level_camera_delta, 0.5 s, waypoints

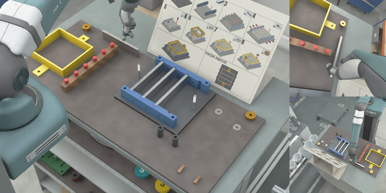R -41 980 1160, 26 81 -52, -33 59 74, 0, tips 47 53 116, 20 43 115, 6 40 64. Base. Camera 1079, 0 74 67, 100 0 0

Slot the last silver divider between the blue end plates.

R470524558497469501500t501500500i500500500m500500500 B500500500
